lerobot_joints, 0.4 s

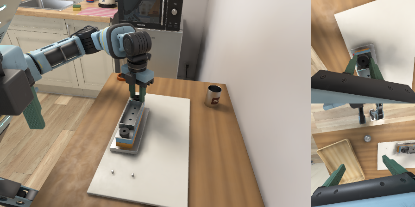R joints 170 35 -83 95 -48 115 -108, 398 -167 319, 0 0 -100, 0 100 0, 110. L joints 137 53 -84 102 100 -103 -76, 519 292 89, 0 0 -100, 80 -59 0, 35. Torso joints 259. Base. Camera 568 -329 529, 3 80 -60, 100 0 5
{"right_j1.pos": 169.8, "right_j2.pos": 34.9, "right_j3.pos": -83.5, "right_j4.pos": 95.3, "right_j5.pos": -47.7, "right_j6.pos": 114.9, "right_j7.pos": -107.6, "right_grip.pos": 100, "left_j1.pos": 137.2, "left_j2.pos": 53.4, "left_j3.pos": -83.9, "left_j4.pos": 102.2, "left_j5.pos": 99.8, "left_j6.pos": -103.4, "left_j7.pos": -76.1, "left_grip.pos": 32, "t1.pos": 259.4, "forward.pos": 0.0, "left.pos": 0.0, "turn_left.pos": 0.0}

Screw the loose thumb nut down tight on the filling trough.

{"right_j1.pos": 169.9, "right_j2.pos": 34.8, "right_j3.pos": -83.4, "right_j4.pos": 95.2, "right_j5.pos": -47.7, "right_j6.pos": 115.0, "right_j7.pos": -107.7, "right_grip.pos": 100, "left_j1.pos": 138.9, "left_j2.pos": 53.5, "left_j3.pos": -86.2, "left_j4.pos": 102.0, "left_j5.pos": 100.7, "left_j6.pos": -102.3, "left_j7.pos": -26.8, "left_grip.pos": 32, "t1.pos": 259.0, "forward.pos": 0.0, "left.pos": 0.0, "turn_left.pos": 0.0}
